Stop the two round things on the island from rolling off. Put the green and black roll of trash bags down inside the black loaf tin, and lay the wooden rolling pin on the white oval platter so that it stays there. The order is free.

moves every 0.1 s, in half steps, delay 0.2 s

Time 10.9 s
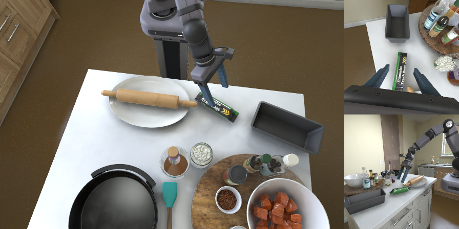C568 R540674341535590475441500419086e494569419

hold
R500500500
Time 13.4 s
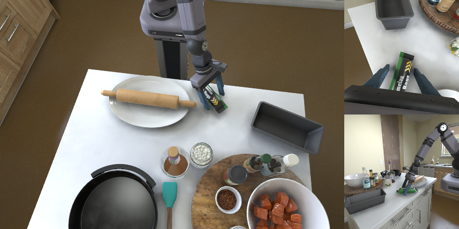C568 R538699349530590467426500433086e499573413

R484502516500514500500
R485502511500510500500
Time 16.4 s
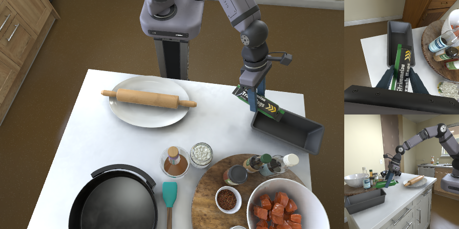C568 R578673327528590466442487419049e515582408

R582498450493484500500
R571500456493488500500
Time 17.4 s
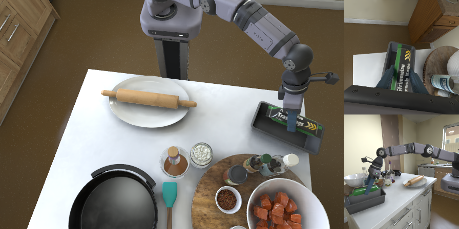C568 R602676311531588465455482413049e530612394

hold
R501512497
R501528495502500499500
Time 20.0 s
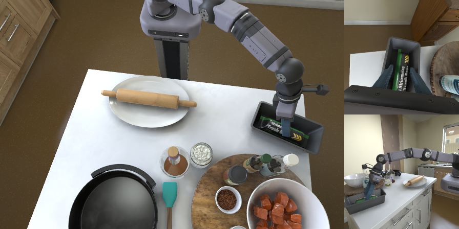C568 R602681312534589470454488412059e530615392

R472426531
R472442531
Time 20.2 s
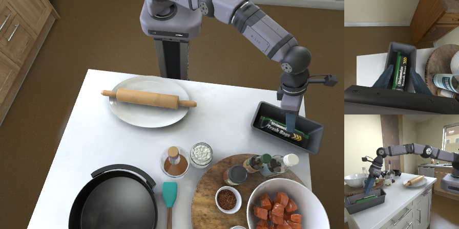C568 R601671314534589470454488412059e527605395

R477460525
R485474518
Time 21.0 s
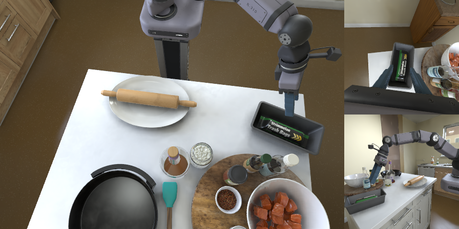C568 R595659320534589470454488412059e523593401

hold
hold
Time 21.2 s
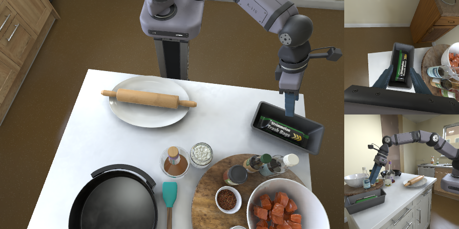C568 R595659320534589470454488412059e523593401

hold
hold
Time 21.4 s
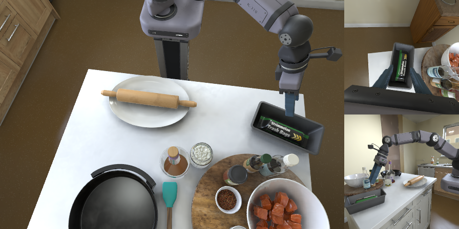C568 R595659320534589470454488412059e523593401

hold
hold
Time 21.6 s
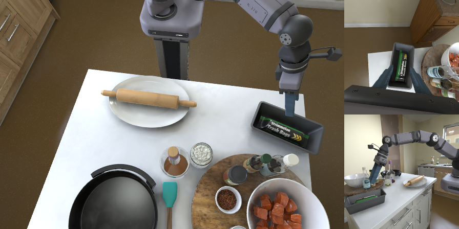C568 R595659320534589470454488412059e523593401

hold
hold
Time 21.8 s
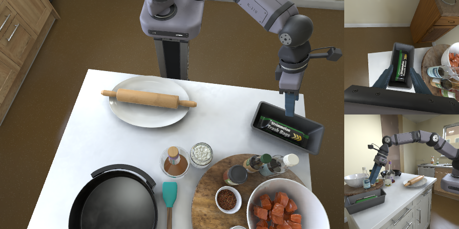C568 R595659320534589470454488412059e523593401

done
